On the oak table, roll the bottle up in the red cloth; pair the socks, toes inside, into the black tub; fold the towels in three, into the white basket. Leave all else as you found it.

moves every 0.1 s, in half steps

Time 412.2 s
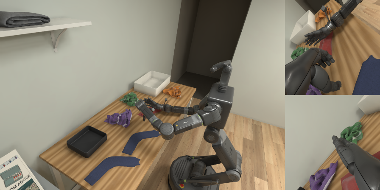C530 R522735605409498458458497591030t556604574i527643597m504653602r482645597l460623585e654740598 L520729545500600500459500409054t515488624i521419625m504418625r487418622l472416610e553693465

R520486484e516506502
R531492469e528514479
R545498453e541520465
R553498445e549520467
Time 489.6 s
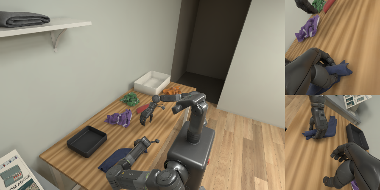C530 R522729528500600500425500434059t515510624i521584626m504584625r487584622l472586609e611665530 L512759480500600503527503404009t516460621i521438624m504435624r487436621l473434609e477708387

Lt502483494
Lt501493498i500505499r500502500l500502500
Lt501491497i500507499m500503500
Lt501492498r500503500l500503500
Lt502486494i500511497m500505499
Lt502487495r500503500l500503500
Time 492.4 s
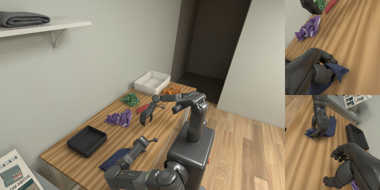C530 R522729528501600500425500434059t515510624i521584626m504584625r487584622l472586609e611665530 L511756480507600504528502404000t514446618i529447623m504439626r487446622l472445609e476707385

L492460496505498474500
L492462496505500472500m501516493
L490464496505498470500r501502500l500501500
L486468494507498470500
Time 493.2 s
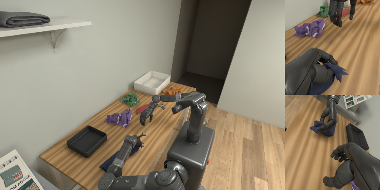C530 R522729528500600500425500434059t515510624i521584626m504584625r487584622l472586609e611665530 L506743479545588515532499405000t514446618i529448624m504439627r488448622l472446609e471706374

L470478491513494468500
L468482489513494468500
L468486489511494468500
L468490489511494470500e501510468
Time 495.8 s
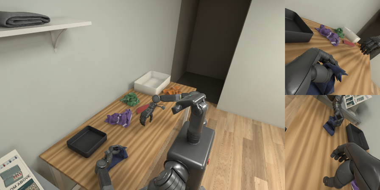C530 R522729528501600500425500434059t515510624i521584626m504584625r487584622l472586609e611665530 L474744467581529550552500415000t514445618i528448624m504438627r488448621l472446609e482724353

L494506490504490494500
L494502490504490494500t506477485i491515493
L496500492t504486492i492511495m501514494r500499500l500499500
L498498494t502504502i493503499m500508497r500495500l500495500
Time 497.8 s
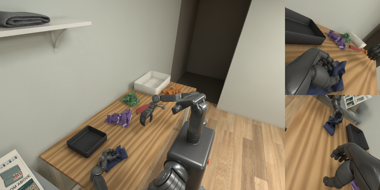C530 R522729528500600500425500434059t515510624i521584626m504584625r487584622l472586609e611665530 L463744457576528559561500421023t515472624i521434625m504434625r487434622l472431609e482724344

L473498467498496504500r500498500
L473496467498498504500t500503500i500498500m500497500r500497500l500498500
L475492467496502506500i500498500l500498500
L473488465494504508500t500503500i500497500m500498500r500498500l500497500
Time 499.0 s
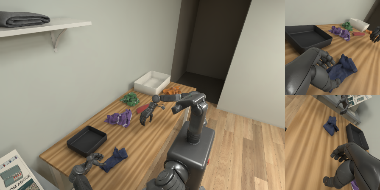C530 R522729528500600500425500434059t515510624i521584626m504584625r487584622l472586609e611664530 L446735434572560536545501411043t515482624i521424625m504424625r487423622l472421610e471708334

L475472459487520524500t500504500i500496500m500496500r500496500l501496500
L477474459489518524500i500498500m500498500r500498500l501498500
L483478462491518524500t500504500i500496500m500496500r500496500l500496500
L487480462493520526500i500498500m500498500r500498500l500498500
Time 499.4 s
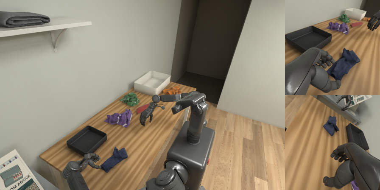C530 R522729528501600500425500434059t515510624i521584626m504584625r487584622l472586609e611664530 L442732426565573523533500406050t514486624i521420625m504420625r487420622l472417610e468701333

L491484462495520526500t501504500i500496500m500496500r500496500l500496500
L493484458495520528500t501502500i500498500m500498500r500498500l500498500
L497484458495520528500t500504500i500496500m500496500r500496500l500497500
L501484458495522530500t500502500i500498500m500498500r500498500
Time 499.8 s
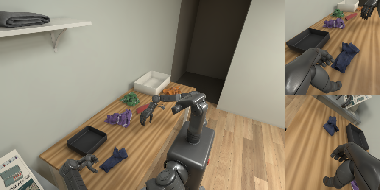C530 R522729528501600500425500434059t515510624i521584626m504584625r487584622l472586609e611664530 L440730419554583514522502402056t515489624i521418625m504417625r487417622l472414610e467697330

L503486458497522530500t500504500i500496500m500496500r500496500l500497500
L505486458497522530500t500502500i500498500m500498500r500498500
L507486460497520530500t500504500i500496500m500496500r500496500l500497499
L507486462497520528500i500498500m500498500r500498500l500499500
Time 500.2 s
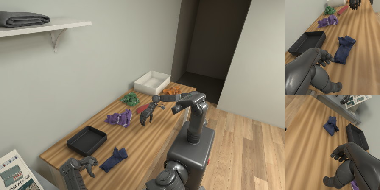C530 R522729528501600500425500434059t515510624i521584626m504584625r487584622l472586609e611664530 L440727410535594504506502400064t515493624i521413625m504413625r487413622l472412609e467694324

L507488464499518526500t500505500i500496500m500496500r500496500l500497499
L507490468498518522500t500503500i500498500m500498500r500498500
L505492472498514520500t500504500i500496500m500496500r500496500l500496498
L503494476498512516500
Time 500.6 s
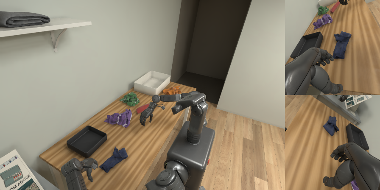C530 R522729528501600500425500434059t515510624i521584626m504584625r487584622l472586609e611664530 L440726405521598500495501400072t515497624i521410625m504410625r487409622l472409608e469691318

L502496486498508510500
L502496492
hold
hold
hold
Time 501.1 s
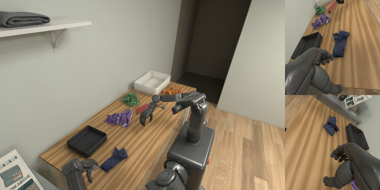C530 R522729528501600500425500434059t515510624i521584626m504584625r487584622l472586609e611664530 L441726403518598499492500400074t515498624i521408625m504408625r487408622l473410609e469691317

R490500484500502502500t500501500i500499500m500499500l500499500
R477502467500506502500t500502500i500498500m500498500r500499500
R465504451500508502500t500506500i500497500m500499500l500499500
R459504443500510502500t500502500i500498500m500498500r500498500l500499500
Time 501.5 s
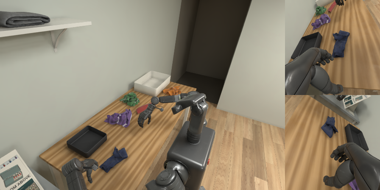C530 R517730522499600500422500437054t515513624i521581626m504582625r487583622l472585609e609664530 L441726403518598499492500400074t515498624i521408625m504408625r487408622l473410609e469691317

R455506435498512502500t500506500i500497500
R450506429498512502500t500499500i500499500r500498500l500499500
R448508425498512502500t500499500l500499500
R444508423500512502500t500498500m500499500l500499500
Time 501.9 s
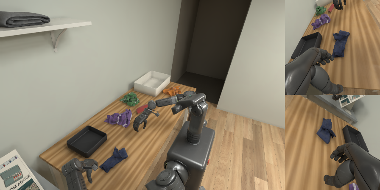C530 R507732508499600499417498444052t515514624i521580626m504581625r487581622l472583609e602665531 L440726403518598499492500400074t515498624i521408625m504408625r487408622l473410609e469691317

R444510421498514504500r500499500l500499500e442492503
R444510423498514504500t500501500i500499500m500498500r500499500l500499500e436490501
R446510425498512504500t500505500i500497500m500499500l500499500e432488498 Le498494498
R448512429498510502500t500502500i500498500m500498500r500498500l500499500 L502498500
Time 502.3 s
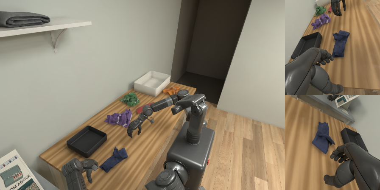C530 R496734494497600498413496451048t515516624i521578626m504580625r487580622l472582609e590663531 L440726403518598499492500400074t515498624i521408625m504408625r487408622l473410609e469691317

R453512435498508502500t500506500i500497500l500499500
R459516441498508502500t500499500i500501500
R463516447500506504500i500501500
R465520451500506504500
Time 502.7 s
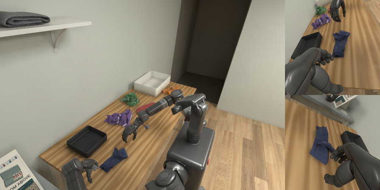C530 R488738483495600498411495455047t515516624i521578626m504578625r487579622l472581609e577663530 L440726403518598499492500400074t515498624i521408625m504408625r487408622l473410609e469690317

R465526453498504504500
R465532455498504504500
R467534459498502504500
R473534463498502504500
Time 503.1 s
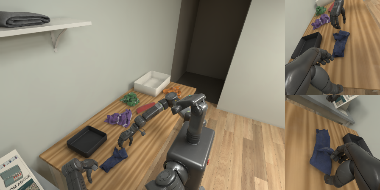C530 R481744474493600497410493457048t515516624i521578626m504578625r487579622l472581609e568668527 L440726403518598499492500400074t515498624i521408625m504408625r487408622l473410609e469690316

R479534472e468526487
R486532480500502502500e476524489
R492526490e482518490
R496524494
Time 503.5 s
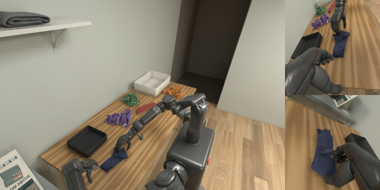C530 R478750471492600497410492458048t515516624i521578626m504578625r487579622l472581609e562673525 L440726403518598499492500400074t515498624i521408625m504408625r487408622l473410609e469690316

R498522498
R500522500 L502498500
R500520500
R500520498
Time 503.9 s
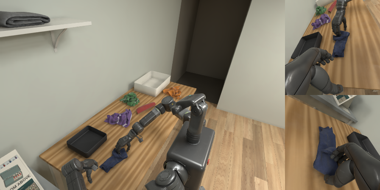C530 R477755471492600497410492458048t515516624i521578626m504578625r487579622l472581609e561676524 L440726403518598499492500400074t515498624i521408625m504408625r487408622l473410609e469690316

R498518498
R500516500
R500514500
R502512500
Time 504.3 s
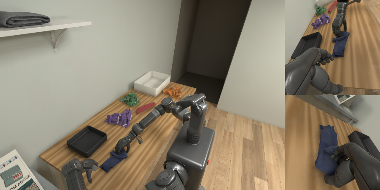C530 R477757470492600497410491458048t515516624i521578625m504578625r487579622l472581609e561678523 L440726403518598499492500400074t515498624i521408625m504408625r487408622l473410609e469690316

hold
Rm499501500
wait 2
Ri501502500m500501501
Rt500504500i500499500m500500501r500495500l500495500
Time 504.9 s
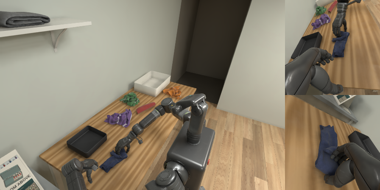C530 R476758470491600496410490458047t515516624i521577625m504578625r487579622l472581609e561679523 L440726403518598499492500400074t515498624i521408625m504408625r487408622l473410609e469690317

Rt501512499i500494500m500497500r500494500l500493500
Rt501520496i500490499m500495499
Rt501518497i500490499m500494499r500496500l500496500
R504506502t501510498i500491499m500494500r500495500l500495500
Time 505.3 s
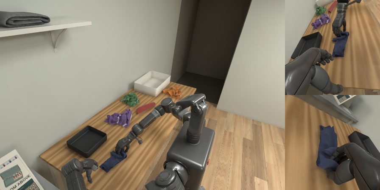C530 R476758470491600496410490458023t516534621i521570625m504573624r487572622l472574609e561679523 L440726403518598499492500400074t515498624i521408625m504408625r487408622l473410609e469690317

Rt500501500i500494499r500494500l500495500
Rt500497501i500497500r500496500
Rt499492502i500501500m500501500r500501500l500501500
Rt499489503i500503501m500502501r500505500l500505500
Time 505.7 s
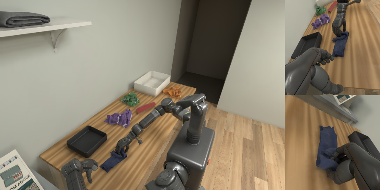C530 R476758470491600496410490458025t515530623i521569625m504571625r487569622l472571609e560679523 L440726403518598499492500400074t515498624i521408625m504408625r487408622l473410609e469690316

Rt499489502i500504501r500506500
Ri501504501m500502501l500504500
hold
Ri501504500
hold
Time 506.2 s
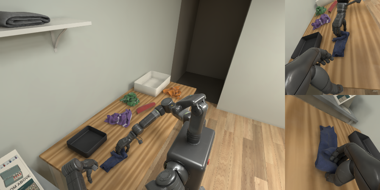C530 R476758470491600496410490458036t515521624i521571625m504572625r487574622l472575609e561679523 L440726403518598499492500400074t515498624i521408625m504408625r487408622l473410609e469690317

Rt500501500i500501500m500499500r500498500l500498500
Rt501505499i500499500r500494500l500495500
Rt501513498i500495500m500497500l500494500
Rt502519496i500492499m500496499
Rt503527491i499486497m500492498r500498500
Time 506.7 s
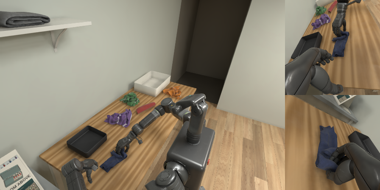C530 R476758470491600496410490458023t516532623i521569625m504570625r487568622l472570609e560679523 L440726403518598499492500400074t515498624i521408625m504408625r487408622l473410609e469690316

Rt502523491i499485496m500491498r500497500l500497500
Rt501515494r500496500l500496500
Rt501505499i500491498m500496500r500495500l500496500
R506504504t501505499m500496500l501496500
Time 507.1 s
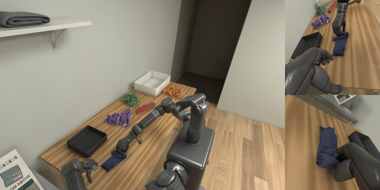C530 R476758470491600496410490458006t516544619i520564624m504565624r487564622l472566609e560679523 L440726403518598499492500400074t515498624i521408625m504408625r487408622l473410609e469690316

Rt501503500i500492499r500496499
Rt501508497i500490498m500495499l500497500
Rt501507498r500497500
Rt501514494i500487496m500493498r500497500l500498500
Rl500498500
Rt503524488i499481493m501490497
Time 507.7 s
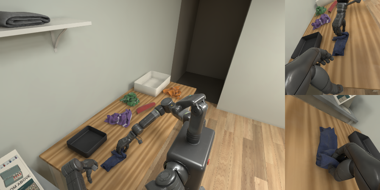C530 R476757470491600496410490458005t516543621i521563625m504563624r487560622l472561609e560679523 L440726403518598499492500400074t515498624i521408625m504408625r487408622l473410609e469690317

Rt503525486i499480492m501490496
Rt504529483i499477491m501488496r500498500l500499500
Rm500488495r500497500l500498500
Rt504529483i498476490
Rm500487495r501496499
Rt504530482i499475490l500499500
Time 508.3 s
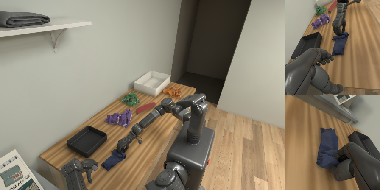C530 R476757470491600496410490457003t515544621i515563625m503561625r487558622l472559609e560679523 L440726403518598499492500400074t515498624i521408625m504408625r487408622l473410609e469690317

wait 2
Rm501488495r500497499l501499500
Rt506531482i504475490
hold
Rl500499500
R506506502t505531481i502473489m501487495
Rr500497499
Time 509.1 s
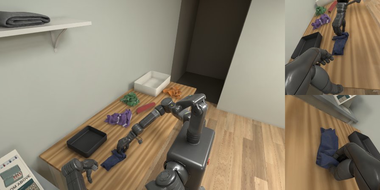C530 R476757470491600496410490457003t516544621i519563626m503561625r487558622l473557609e560678523 L440726403518598499492500400074t515498624i521408625m504408625r487408622l473410609e469690317

hold
Rt504532481r500496499l500499500
Rm501487494
hold
R504496500m501486494
R502482496502498496500i498473488
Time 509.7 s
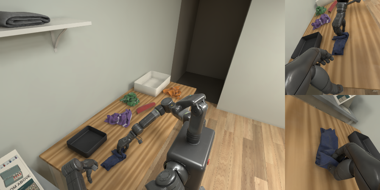C530 R476757470492600497410491458003t518544621i522563626m504560625r487556622l472556609e560678523 L440726403518598499492500400074t515498624i521408625m504408625r487408622l473410609e469690317

R498464492502494496500
R492448488502492496500t503533480
R490442486502492496500l500499500e478446494
R490440484502492496500
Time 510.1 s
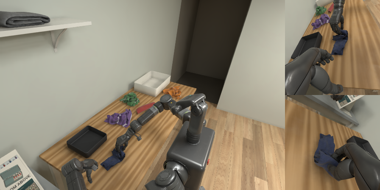C530 R474748468495600498412494453003t518544621i522563626m504560626r487556622l472555609e557671523 L440726403518598499492500400074t515498624i521408625m504408625r487408622l473410609e469690316

R486442482502492496500i498472488
R484444480502490496500
R477442474502490498500
R475440469500490498500
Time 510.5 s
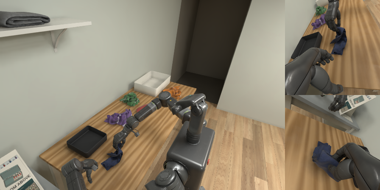C530 R470737464497600499415496448002t517544621i518563626m504560625r487555622l472555609e553664521 L440726403518598499492500400074t515498624i521408625m504408625r487408622l473410609e469690316

R473440463502488498500r500498500
R471440461502488498500
R469440457502488498500e461470471
R469442457500488498500
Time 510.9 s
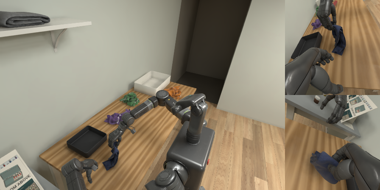C530 R464726456499600499419498441002t517544621i518563626m504559625r487554622l472555609e547659516 L440726403518598499492500400074t515498624i521408625m504408625r487408622l473410609e469690316

R471446461502488498500
R473450463502490498500
R477456469502492500500
R481464474500492500500
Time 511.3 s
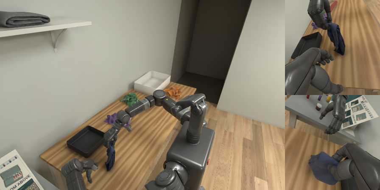C530 R459717449500600501423500436002t517544622i518563626m504559625r487554622l472555609e540655511 L440726403518598499492500400074t515498624i521408625m504408625r487408622l473410609e469690316

R490476484
Rm501487494
hold
hold
